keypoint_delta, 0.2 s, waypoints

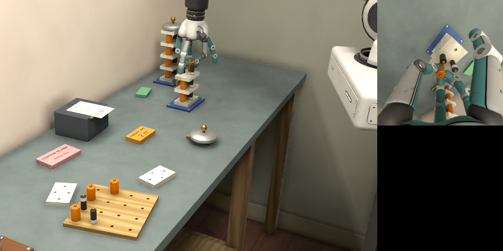R 37 535 1620, -2 100 1, -77 -2 64, 14, tips 0 -14 145, 89 -29 145, 9 12 145, -8 12 145, -89 -29 145. Camera 673, 2 43 90, 100 -5 0

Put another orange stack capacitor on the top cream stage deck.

R502512498490499507511500489t501524483i500500500m485479483r513481486l500500500
